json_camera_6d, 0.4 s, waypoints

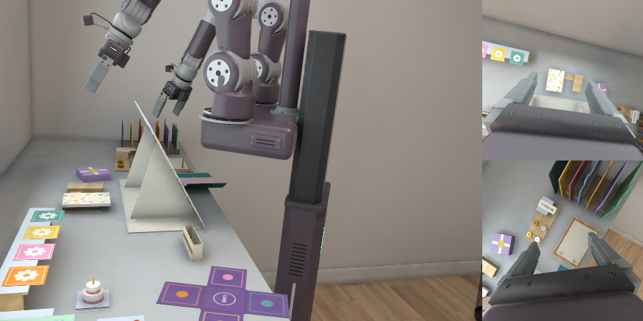R -272 -177 1596, -47 75 46, 56 -14 82, 94. L -385 -196 1120, -54 84 6, -31 -27 91, 94. Base. Camera 1278, 9 -96 -25
{"right": {"position": [-0.272, -0.177, 1.596], "rotation": [-0.679, -0.643, 0.354, 0.561, -0.143, 0.815], "gripper": 0.094}, "left": {"position": [-0.385, -0.196, 1.120], "rotation": [-0.781, -0.476, -0.405, -0.309, -0.270, 0.912], "gripper": 0.094}, "base": [0.000, 0.000, 0.000]}

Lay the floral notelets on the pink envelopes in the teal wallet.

{"right": {"position": [-0.272, -0.177, 1.597], "rotation": [-0.679, -0.643, 0.354, 0.561, -0.143, 0.815], "gripper": 0.094}, "left": {"position": [-0.406, -0.046, 1.142], "rotation": [-0.889, -0.244, -0.387, -0.320, -0.270, 0.908], "gripper": 0.094}, "base": [0.000, 0.000, 0.000]}
